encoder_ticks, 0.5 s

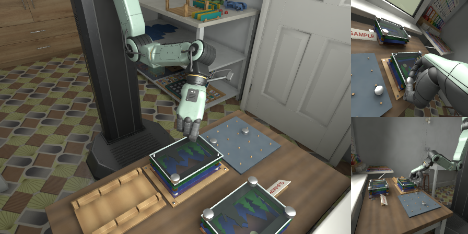R joints -9 12 97 -32 -90 56, 622 -12 788, 0 0 -100, 61 -79 0, 8, tips 20 37 129, 26 75 130, 8 54 84, -13 51 74. Torso joints 614. Base. Camera 1058 -388 1304, -65 45 -61, 56 83 1
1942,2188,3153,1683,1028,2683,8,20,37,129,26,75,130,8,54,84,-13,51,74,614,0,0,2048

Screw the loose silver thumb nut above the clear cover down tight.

1942,2189,3151,1683,1027,2683,14,20,34,128,26,79,130,8,54,83,-13,51,74,614,0,0,2048
